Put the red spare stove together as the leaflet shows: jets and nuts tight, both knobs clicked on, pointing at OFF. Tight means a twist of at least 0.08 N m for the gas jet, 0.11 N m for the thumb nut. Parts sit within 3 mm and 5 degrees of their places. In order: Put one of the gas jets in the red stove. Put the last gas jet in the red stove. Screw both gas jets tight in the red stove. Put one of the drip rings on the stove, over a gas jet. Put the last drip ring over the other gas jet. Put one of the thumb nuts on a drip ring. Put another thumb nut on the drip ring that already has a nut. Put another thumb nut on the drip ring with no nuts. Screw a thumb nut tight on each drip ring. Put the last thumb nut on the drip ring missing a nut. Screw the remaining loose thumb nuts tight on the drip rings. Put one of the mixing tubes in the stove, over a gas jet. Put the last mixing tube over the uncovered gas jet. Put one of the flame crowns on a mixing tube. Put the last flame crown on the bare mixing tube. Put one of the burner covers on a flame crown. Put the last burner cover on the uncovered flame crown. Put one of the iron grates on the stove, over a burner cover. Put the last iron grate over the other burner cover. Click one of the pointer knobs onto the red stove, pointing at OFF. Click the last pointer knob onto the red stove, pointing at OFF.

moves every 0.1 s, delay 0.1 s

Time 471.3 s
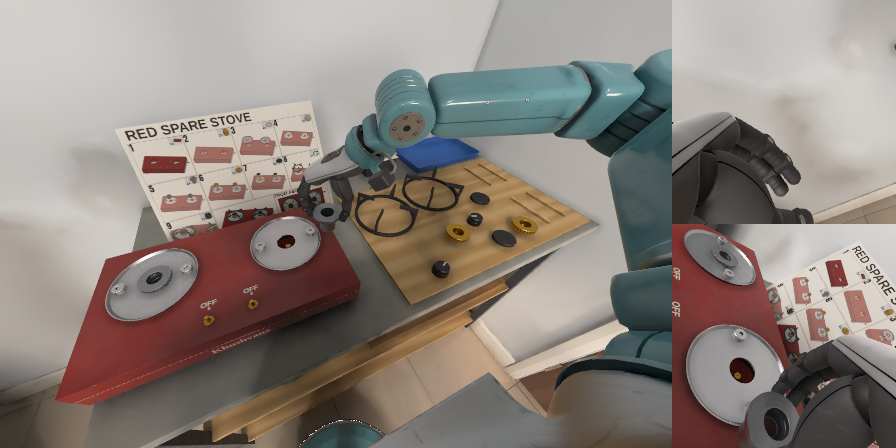C546 R492576332500600500407500537049t515515624i524578625m507579625e587523318 L336569282500600500565500424022t515472624i523435625m507435625e370538195 E477546

R460504496e462496510
R471507497e473500507
R482507498
R490505499
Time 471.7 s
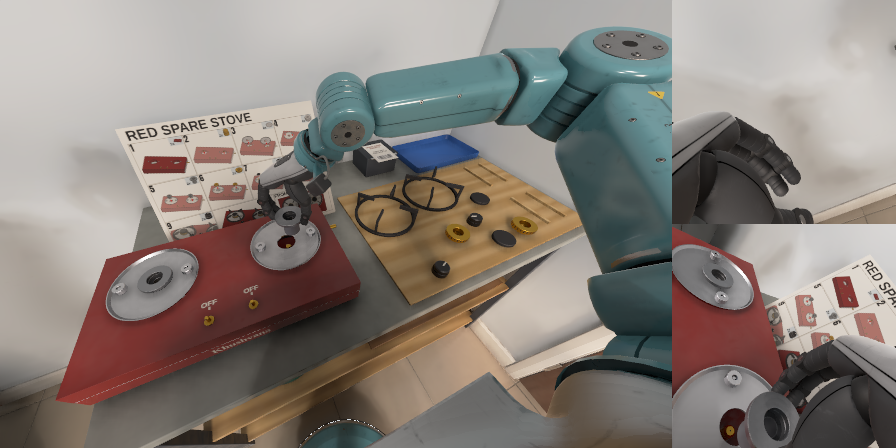C546 R475577330500600500407500537049t515515624i524578625m507579625e570521323 L336569282500600500565500424022t515472624i523435625m507435625e370538195 E477546

hold
hold
hold
R500512500499499500500
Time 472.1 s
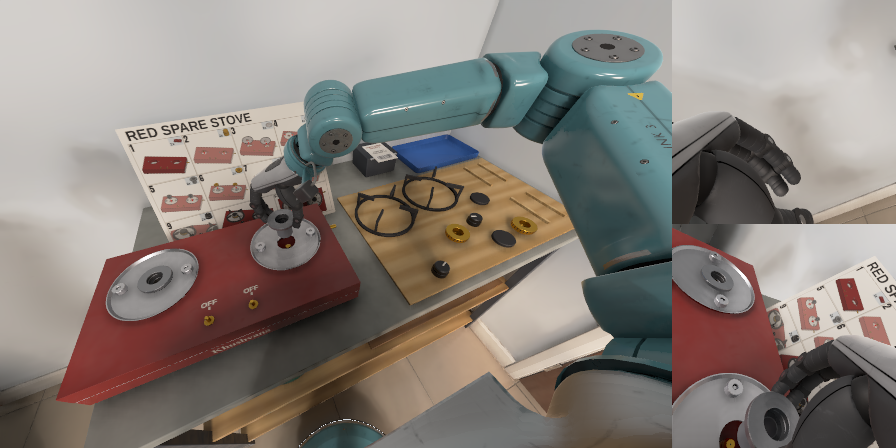C546 R472579330500600500407500537049t515515624i524578625m507579625e567522324 L336570282500600500565500424022t515472624i523435625m507435625e370538195 E477546

R499523500
R499525500499500499500
R499519500
R500514500
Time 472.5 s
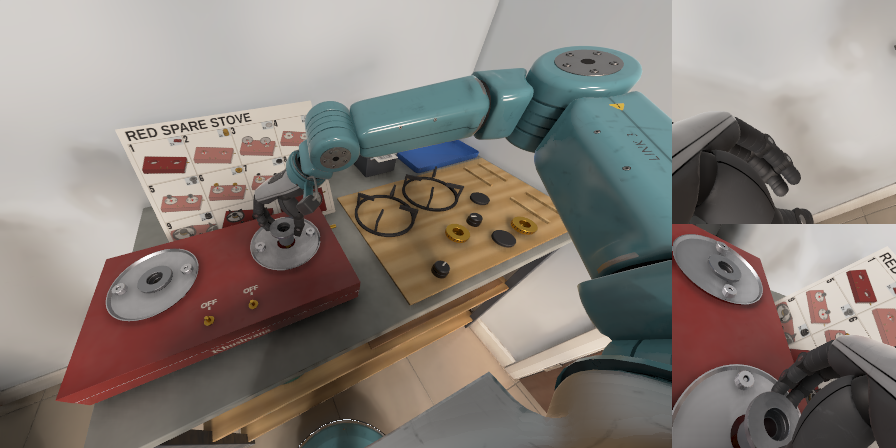C546 R472586330501600499407501537049t515515624i524578625m507579625e566526325 L336570282500600500565500424022t515472624i523435625m507435625e370538195 E477546

R501511500
R501508500
R500507500e499500500
R500506500
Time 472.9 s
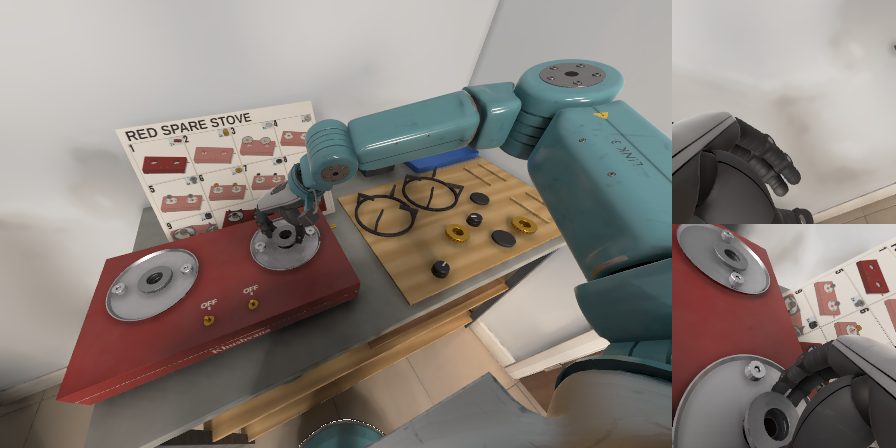C546 R472591330501600499407501537049t515515624i524578625m507579625e566528326 L336570282500600500565500424022t515472624i523435625m507435625e370538195 E477546

R500504500
R500503500
hold
hold
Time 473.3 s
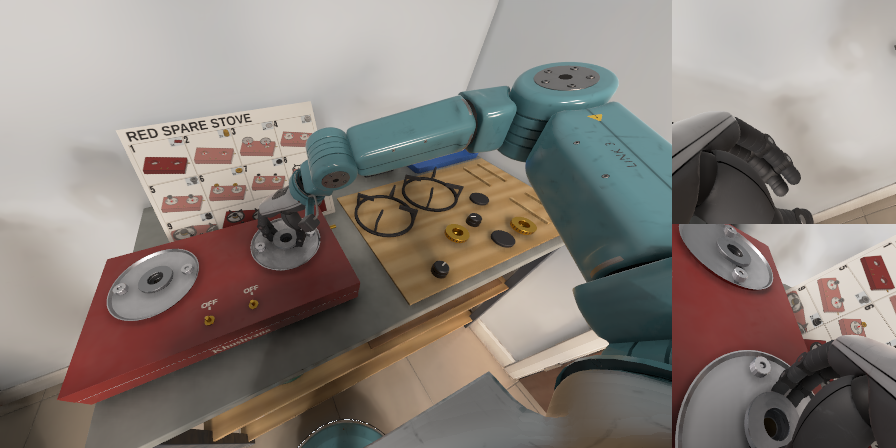C546 R472593330501600499407501537049t515515624i524578625m507579625e565529326 L336570282500600500565500424022t515472624i523435625m507435625e370538195 E477546

hold
R500501500t501509499i499495499m500496499
R500502500t500502500i500499500m500499500
Rt500499500i500501500m500501500
Rt500499500i500502500m500502500
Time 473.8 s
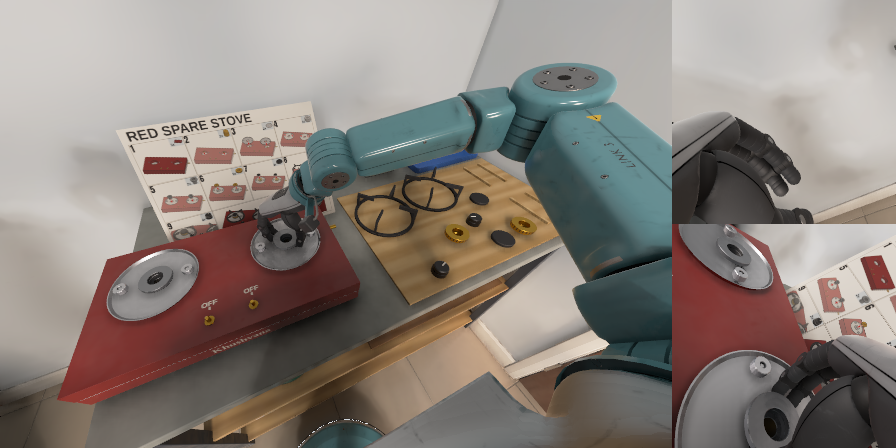C546 R472593330501600499407501537050t515514624i524578625m507579625e565529326 L336570282500600500565500424022t515472624i523435625m507435625e369538195 E477546

Rt500499500i500503500m500503500
R500500500t500498500i500504500m500503500
R500496500t500494500i500509500m500508500
R501490500t500495500i500510500m500508500
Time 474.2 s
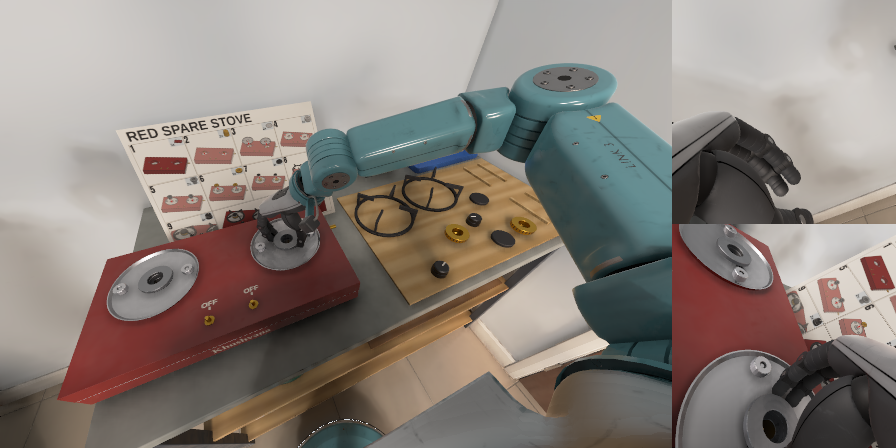C546 R472593330501600499407501537054t515512624i524580625m507581625e565529326 L336570282500600500565500424022t515472624i523435625m507435625e369538195 E477546

R506483501i500505500m500504500
R514480502
R527484505i499499500
R539490507
